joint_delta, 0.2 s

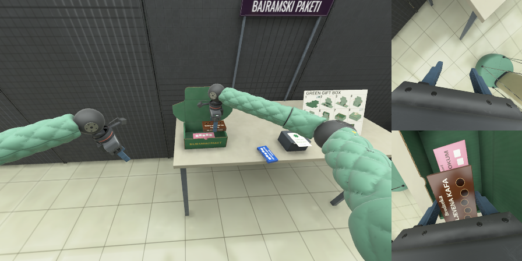R joints 73 37 -75 93 77 -95 -37, 839 -163 119, -1 0 -100, 100 0 -1, 79. L joints 70 69 -75 129 81 -76 3, 616 284 150, 15 -22 -96, -83 -56 0, 65. Torso joints 651. Base. Camera 149 -4 642, 78 -6 -63, -7 -100 0

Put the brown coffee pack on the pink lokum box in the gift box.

R502465498487494498521496 L500499500500500499501500 B500500500
